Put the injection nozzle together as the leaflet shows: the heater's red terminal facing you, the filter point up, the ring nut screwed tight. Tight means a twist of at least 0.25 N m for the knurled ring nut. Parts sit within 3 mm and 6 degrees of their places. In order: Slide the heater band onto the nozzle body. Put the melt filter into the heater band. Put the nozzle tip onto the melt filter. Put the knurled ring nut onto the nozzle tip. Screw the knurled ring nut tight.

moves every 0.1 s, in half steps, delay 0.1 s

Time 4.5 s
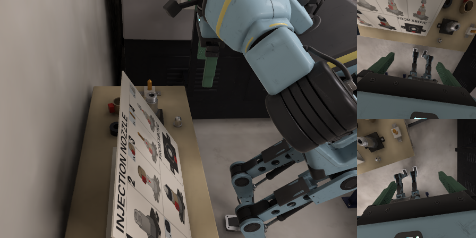C540 R523588493499600500497500600110e565543558 L519583394500600500497500600110e548555328

hold
B500502501
B500505505
B500511510
B501517515
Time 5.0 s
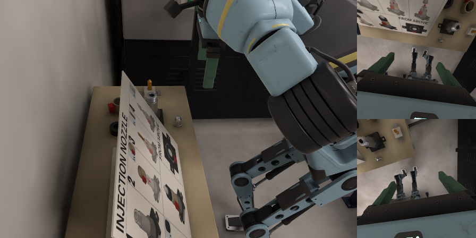C540 R523588491499600500496500600110e565543556 L519583393500600499496501600110e548555327

B501522519
B501526523
B501529526
B501532529
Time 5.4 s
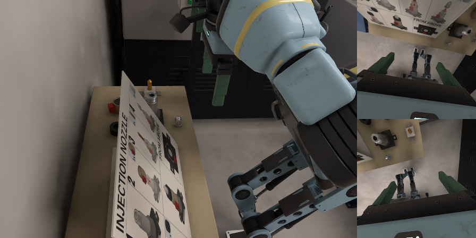C540 R520588474500600500489500599110e558543544 L523583376500600499490501599110e555555314

B500534531
B500536532
B501536532
B501535532
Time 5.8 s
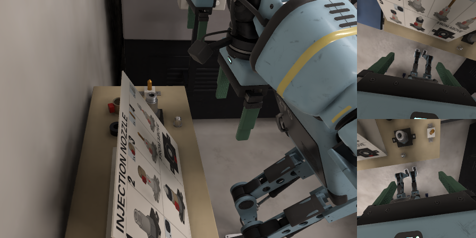C540 R518588450499600500480500598110e550543524 L530583352500600499480500598110e567555294

B500534530
B500532528
B501529526
B501525523
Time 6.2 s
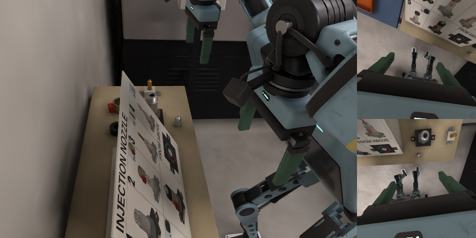C540 R518588429500600500472500596110e543543502 L537583332500600500472500596110e581555275

B501520519
B500515514
B500511510
hold
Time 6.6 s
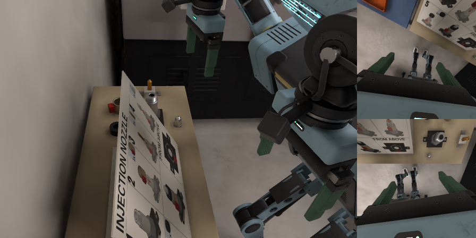C540 R519588412499600500466500594110e539543488 L544583317500600500466500594110e591555264

hold
hold
hold
hold
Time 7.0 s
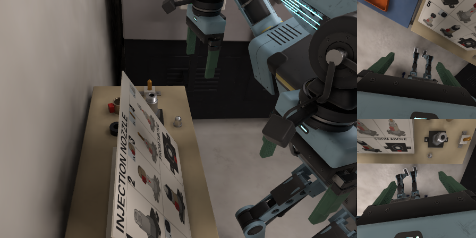C540 R519588412500600500466500594110e539543486 L545583317500600499466501594110e593555263

hold
hold
hold
R488510508500500500462
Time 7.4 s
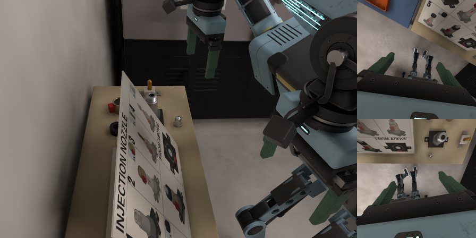C540 R519588411499600500466500594110e539543486 L545583316500600499466500594110e593555263

R472522517500502500500
R449542533500504500500
R428558546500504500500
R417566552500506500500
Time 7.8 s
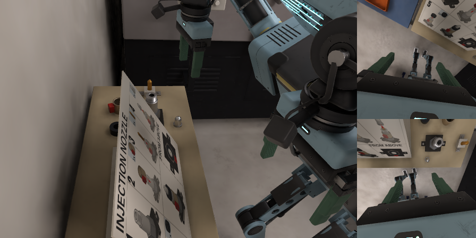C540 R511595417499600500468500595072e537547489 L545583316500600499466500594110e593555263

R413570553500506500500
R412570555500506500500
R412570555500506500500
R412568555
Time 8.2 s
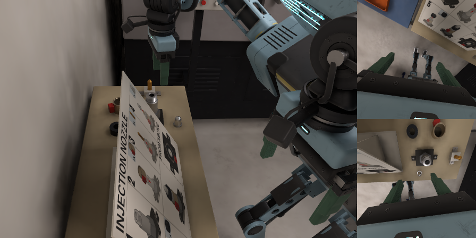C540 R491610428500600500472501596072e533557494 L545583316500600499466500594110e593555263

R412568555502504502500
R412570555502506502500
R415568553500506500500
R421564550500506500500
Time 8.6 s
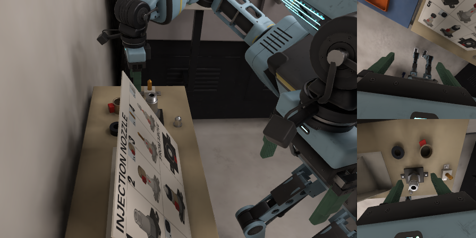C540 R475623438500600500475500597072e528565495 L545583316500600499466500594110e593555263

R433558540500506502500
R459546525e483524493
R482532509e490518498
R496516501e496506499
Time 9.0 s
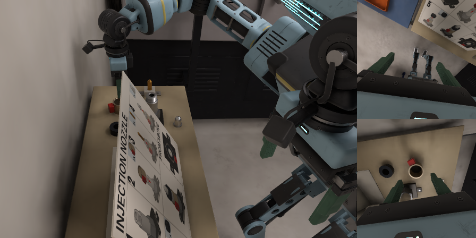C540 R461636447501600500479501598072e523571492 L545583316500600499466500594110e593555263

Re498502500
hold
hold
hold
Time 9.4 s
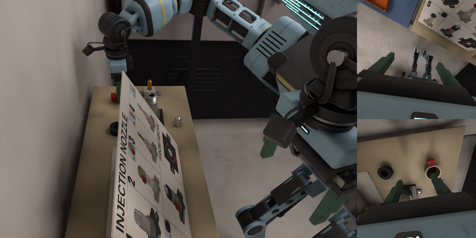C540 R460638447500600500479500598072e523572492 L545583316500600499466500594110e593555263

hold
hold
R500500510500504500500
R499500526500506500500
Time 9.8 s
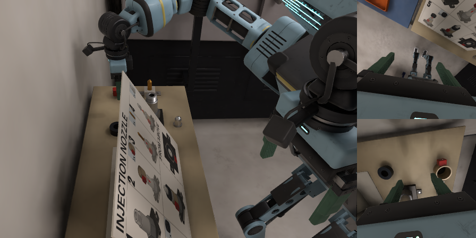C540 R460638447500600500479500598072e523572492 L545583316500600499466500594110e593555263

R501500551500508500500
R501500569500512500500
R501500571500512500500
R500500565500512500500
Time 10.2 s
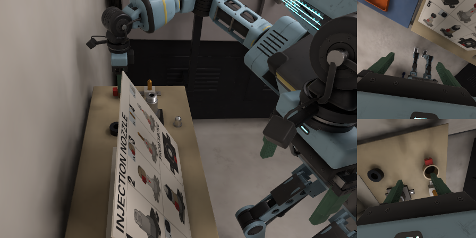C540 R460638459500600499486501599072e526573497 L545583316500600499466500594110e593555263

R499500547
R499500528502506500500
R500500512
hold
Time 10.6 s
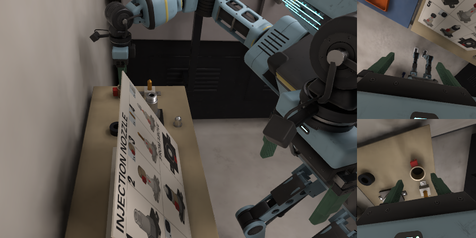C540 R460637468500600500492500600072e530575502 L545583316500600499466500594110e593555263

hold
R500512500500500500494
R500526502
R500546502
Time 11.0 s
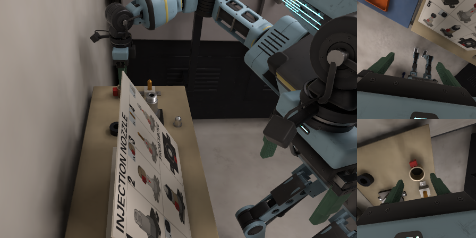C540 R460639468500600500492500600066e530575502 L545583316500600499466500594110e593555263

R500558502
R500554502
R500542502e494520501
R500530500
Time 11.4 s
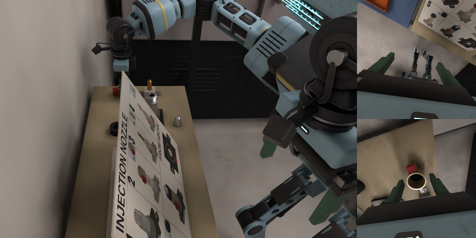C540 R460650469500600500492500600066e529578502 L545583316500600499466500594110e593555263

R500522500
hold
R500504500
hold
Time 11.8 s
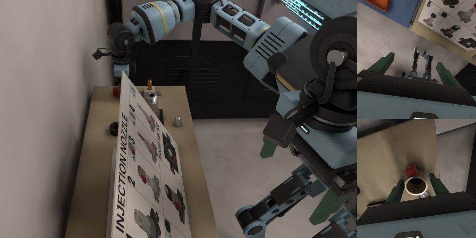C540 R460654469500600500492500600066e528581502 L545583316500600499466500594110e593555263

R500500500500500500460
R500500500500500500460
R500498500500500500460
R500500500500500500460
R500500500500500500490
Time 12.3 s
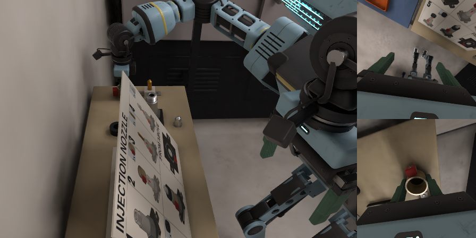C540 R460654469500600500492500600049e528581502 L545583316500600499466500594110e593555263

R500500500500500500490
R500500500500500500490
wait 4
R500488500500510500500
R500476498500526500500
R501462496500550500500
R503452493500574500500
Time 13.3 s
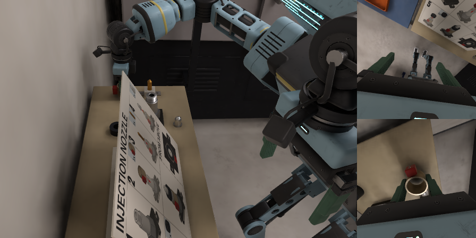C540 R460653469500600500498500600048e528580502 L545583316500600499466500594110e593555263

R511450484500586500500
R521454475500590498500
R524458470500592498500
R527460466500592500500e508484501
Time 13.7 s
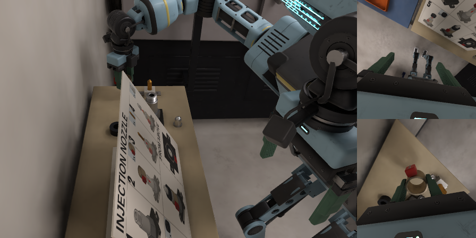C540 R462642466500600500558500581048e530575502 L545583316500600499466500594110e593555263

R527460466502592500500e510484502
R526460468500592500500
R527460466500592500500
R529462465500592500500
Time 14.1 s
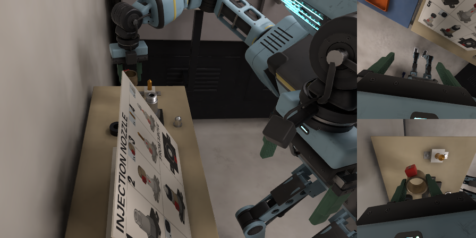C540 R468633459500600500597500525048e532571502 L545583316500600499466500594110e593555263

R529466465500592498500
R529470465500592498500
R529476463502592500500e506476491
R532484461502592500500
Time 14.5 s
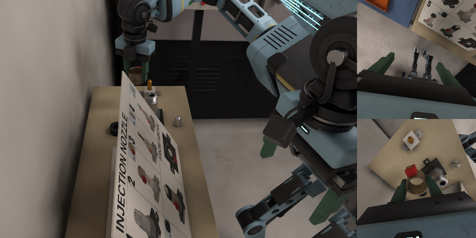C540 R474626452500600500594500466048e534564500 L545583316500600499466500594110e593555263

R534492460500592500500
R534498458500592500500
R532502459500584500500
R529504463500576500500
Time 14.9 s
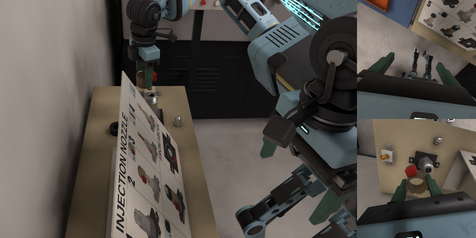C540 R482624442500600500543500410048e536558498 L545583316500600499466501594110e593555263

R521504473500556498500
R513502484500534498500
R505500493500516500500
hold
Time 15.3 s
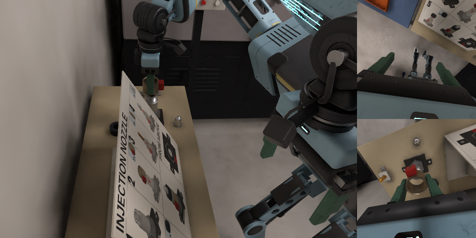C540 R487625436500600500501500400048e536554494 L545583316500600499466500594110e593555263

hold
R502512502500502502500
R504526503
R504538503
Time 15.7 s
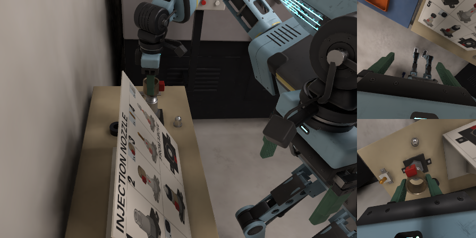C540 R487625436500600500499500400048e536554494 L545583316500600499466500594110e593555263

R500546500e487518504
R500550500
R500550500
R500544500500500502500
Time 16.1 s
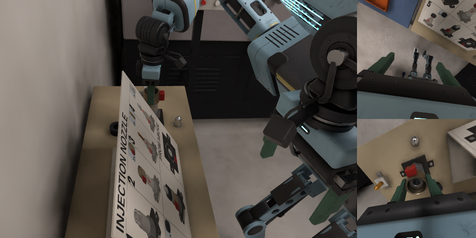C540 R487636436499600500498500400048e533557494 L545583316500600499466500594110e593555263

R500538500
R502528500
R502518500
R500506500
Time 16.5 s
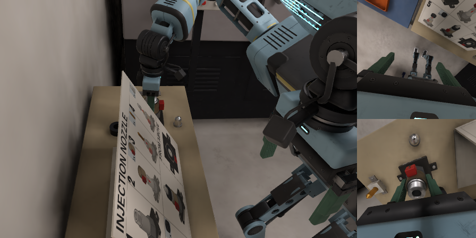C540 R487644436498600500498500400048e531559494 L545583316500600499466500594110e593555263

hold
hold
R500506500500500500518
hold
hold
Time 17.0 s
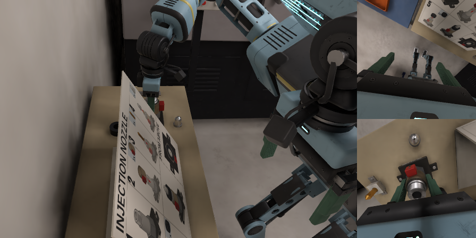C540 R487644437499600500498500400048e531559494 L545583316500600499466500594110e593555263

hold
R500496500
R500484500
R500468500500498500500
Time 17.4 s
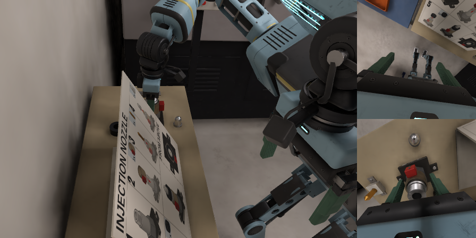C540 R487645437499600500498500400066e531559494 L545583316500600499466500594110e593555263

R500442500500480500500
R499424506500460500476
R496422534500440498500
R491432568500428498500
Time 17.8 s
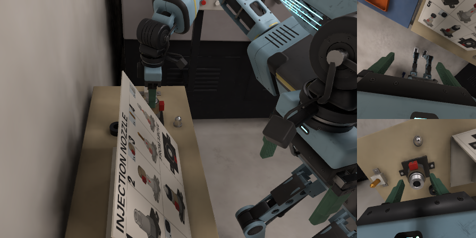C540 R487633437498600500513500401062e535557496 L545583316500600499466500594110e593555263

R491456592498422498500e539552564
R491480604500420498500e535568564
R489510604500422500500
R490532596500428500500
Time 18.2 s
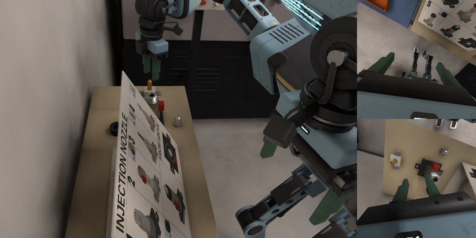C540 R486623452499600499559499419042e543567509 L545583316500600500466500594110e593555263

R492542576502440498500
R494542556502450500500
R496534530502466500500
R498524510502480500500
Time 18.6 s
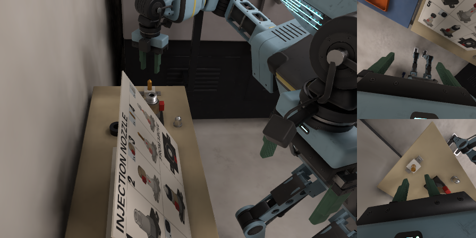C540 R483630472500600499592500461042e547582516 L545583316500600499466500594110e593555263

R500514502
hold
R500502500500500500500
R500500500
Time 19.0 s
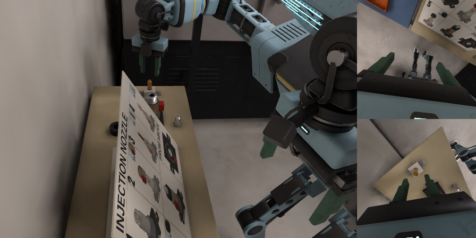C540 R483633474500600500595500469042e548584517 L545583316500600499466500594110e593555263

R500502500
R500514502
R499528506500500500490
R501540506
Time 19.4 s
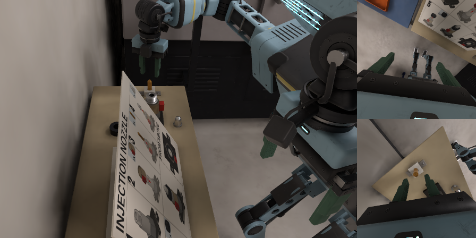C540 R483636474500600500595500469042e548584517 L545583316500600499466500594110e593555263

R500544502
R500538500
R500524500
R500512500
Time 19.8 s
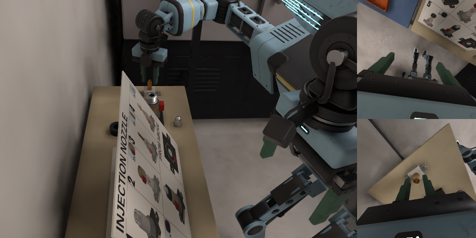C540 R483643475500600500595500469032e548587518 L545583316500600499466500594110e593555263

hold
hold
R500500498500500500468
hold
hold
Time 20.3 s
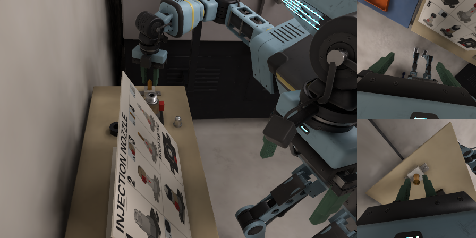C540 R483645475500600500595500469031e548587518 L545583316500600499466500594110e593555263

hold
hold
hold
R500488502500496500500
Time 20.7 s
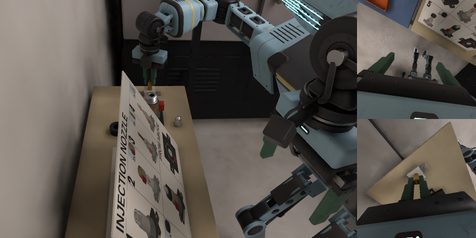C540 R483645475500600500595500470015e548587517 L545583316500600499466500594110e593555263

R500472500500486500500
R501450496500470500500
R500430488500452500500
R503422464500438500500
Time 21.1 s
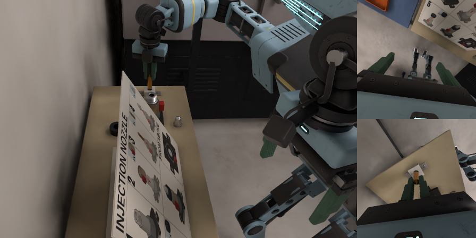C540 R483637474500600500599500485015e548586517 L545583316500600499466500594110e593555263

R506422438500430500500e482436474
R509426420500424500500
R508436414498424500500
R509454410498426500500
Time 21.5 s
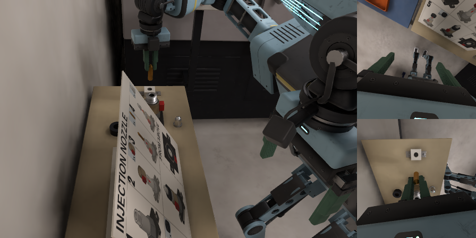C540 R485621460500600500592500539015e544573512 L545583316500600499466501594110e593555263

R509476410498430500500
R506494422500442500500
R506504436498456500500
R504506456498470500500
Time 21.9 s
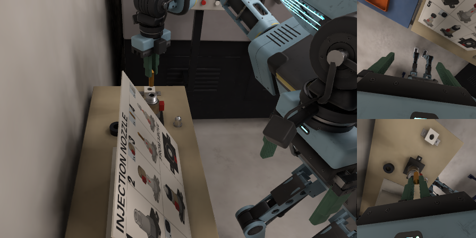C540 R486616443500600501567500574015e538561501 L545583316500600499466501594110e593555263

R502504476498484500500
R500500488500492500500
R501500496
hold
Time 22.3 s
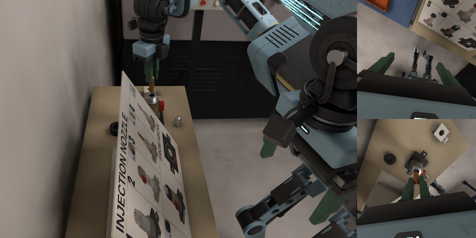C540 R487617436500600500554500584015e535559497 L545583316500600499466501594110e593555263

hold
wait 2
R500508502
R500516502502500500500
R502520502
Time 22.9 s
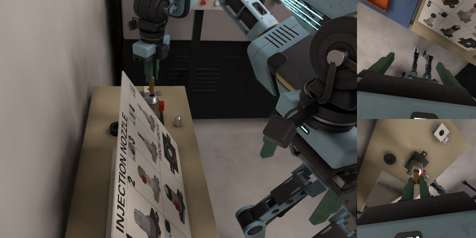C540 R487618436500600500554500584015e535559498 L545583316500600499466500594110e593555263

R502520500502500500500
R500528500
R500536500
R500536500
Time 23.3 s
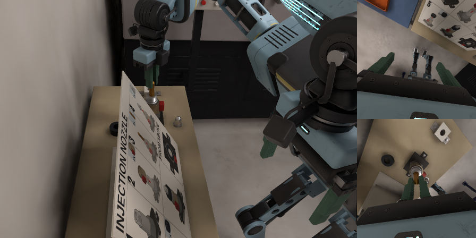C540 R487623437500600502554499584015e534560497 L545583316500600499466500594110e593555263

R500532500
R502524500
R502516500
R500508500
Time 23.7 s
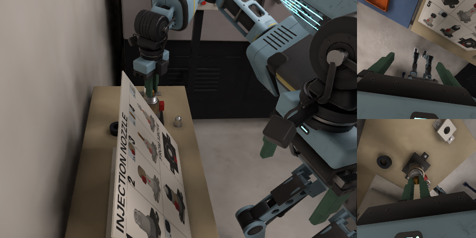C540 R487630437500600502554499584015e533562497 L545583316500600499466500594110e593555263

hold
hold
hold
R500504500500500500521
hold
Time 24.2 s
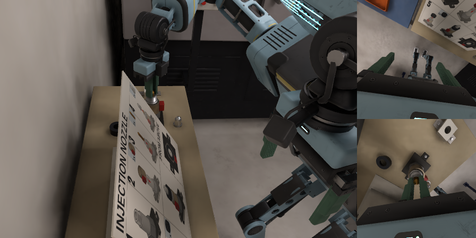C540 R487631437500600501554499584015e532562497 L545583316500600499466500594110e593555263

R500504500
hold
R500494500500496500500
R500478500500490500500
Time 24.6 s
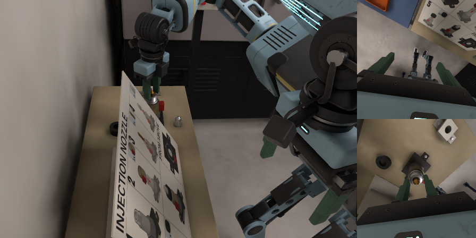C540 R487631437500600501554499584036e532563498 L545583316500600499466500594110e593555263

R511474498500476500512e507500507
R532482492500456500500e509510516
R557504488498440500500
R578532484498434500500
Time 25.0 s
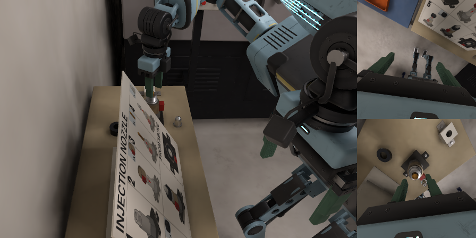C540 R491627436500600501537499593048e534563499 L545583316500600499466500594110e593555263

R583548483498438500500
R568548486498446498500
R545540490498460498500
R521532496498474498500
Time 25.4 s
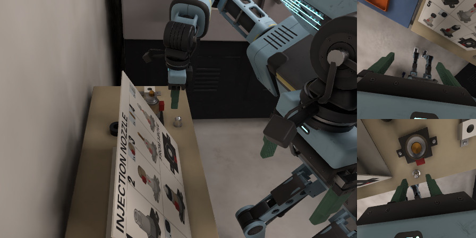C540 R506636433499600500492500600048e536568504 L545583316500600499466500594110e593555263

R506520499500486500500
R500508500500494500500
hold
hold
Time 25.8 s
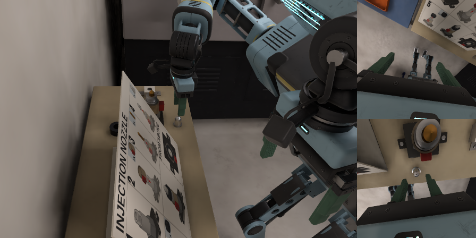C540 R509640432500600500478500598048e535570504 L545583316500600499466500594110e593555263

hold
R500518500500502500494
R500538500
R500552500
